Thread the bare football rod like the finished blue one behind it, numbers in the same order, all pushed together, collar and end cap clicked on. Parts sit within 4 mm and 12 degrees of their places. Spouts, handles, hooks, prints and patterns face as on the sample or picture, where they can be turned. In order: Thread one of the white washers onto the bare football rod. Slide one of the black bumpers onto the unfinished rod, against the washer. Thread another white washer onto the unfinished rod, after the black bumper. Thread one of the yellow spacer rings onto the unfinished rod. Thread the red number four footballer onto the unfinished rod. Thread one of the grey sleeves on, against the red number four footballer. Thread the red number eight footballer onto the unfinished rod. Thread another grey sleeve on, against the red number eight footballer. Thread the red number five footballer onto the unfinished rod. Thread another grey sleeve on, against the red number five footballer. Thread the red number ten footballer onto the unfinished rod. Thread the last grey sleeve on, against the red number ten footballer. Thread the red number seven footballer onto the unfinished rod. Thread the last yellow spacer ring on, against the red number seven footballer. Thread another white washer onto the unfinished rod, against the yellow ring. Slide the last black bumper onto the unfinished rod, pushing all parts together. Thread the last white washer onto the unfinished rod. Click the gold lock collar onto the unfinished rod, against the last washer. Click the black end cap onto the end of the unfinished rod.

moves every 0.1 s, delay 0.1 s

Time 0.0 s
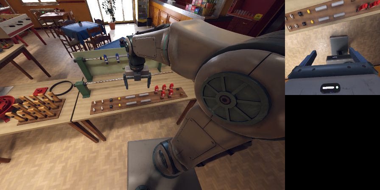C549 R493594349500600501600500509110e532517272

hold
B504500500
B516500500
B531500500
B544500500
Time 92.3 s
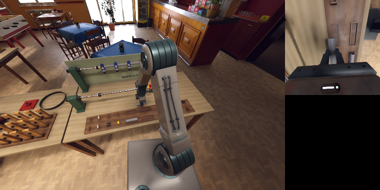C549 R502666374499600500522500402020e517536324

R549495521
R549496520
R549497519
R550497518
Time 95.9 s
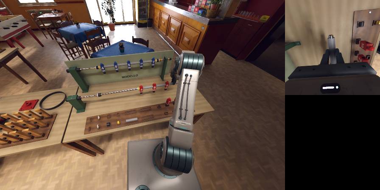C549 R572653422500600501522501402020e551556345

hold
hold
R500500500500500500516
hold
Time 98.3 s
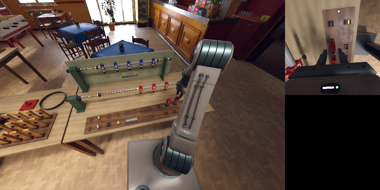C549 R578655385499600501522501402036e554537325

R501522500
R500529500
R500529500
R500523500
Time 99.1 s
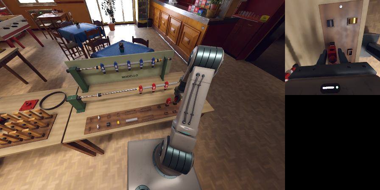C549 R578671385499600501522501402036e557544333

hold
R500500500500500500464
hold
hold
hold
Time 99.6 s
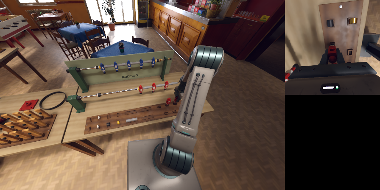C549 R578671385499600501522501402024e557544333

R500495500
R500486500
R501474501
R504463505
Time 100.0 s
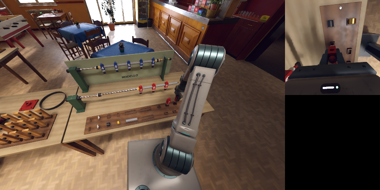C549 R578665385499600501522501402024e555541330

R511463514
R520472525
R526484535
R528494540
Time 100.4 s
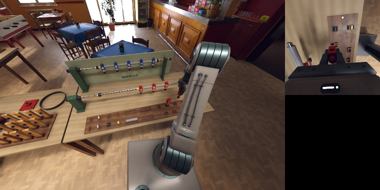C549 R586652395499600500522501402024e557542330

R524501542
R519506544
R512508545
R504508544
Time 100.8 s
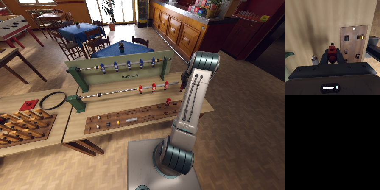C549 R594654414499600500522500402024e562556342

R498507537
R495505527
R496503516
hold
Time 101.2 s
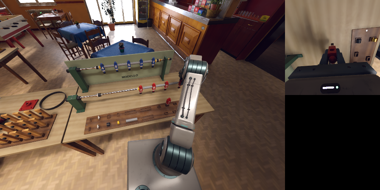C549 R593656426499600500522500402024e562568349

hold
hold
hold
R495499499
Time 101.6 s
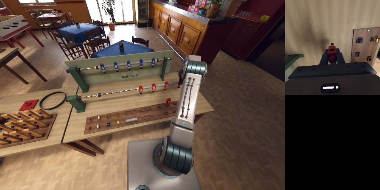C549 R593656426499600501522501402024e562568350

R489499497
R482499496
R478500495e491488496
R476500495e491489496
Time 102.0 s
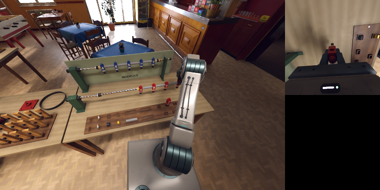C549 R586656425500600501522501402024e559564348

R478500495
R486500497
hold
hold
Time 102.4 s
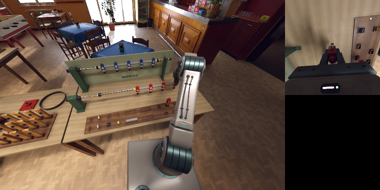C549 R580656424499600501522501402024e556561347

hold
hold
R500499500500500500511
hold
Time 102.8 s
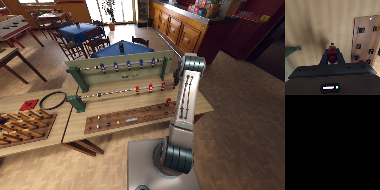C549 R580656424499600501522501402034e556561347

hold
hold
R500494500
R500484500
R495470499
